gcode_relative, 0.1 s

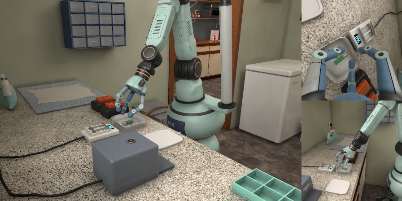R 433 129 68, 60 8 -80, 46 -85 26, 40, tips 0 -28 146, 24 14 146, -24 14 146. Camera 883 924 399, -56 -77 -30, -81 59 0

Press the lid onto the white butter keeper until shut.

G91 G1 X2.7 Y7.4 Z7.5 A0.4 B-0.5 C3.8 S54.8
M100 (thumb) 0.0 -2.6 0.0
M100 (index) 2.6 1.2 0.0
M100 (middle) -2.1 1.1 0.0
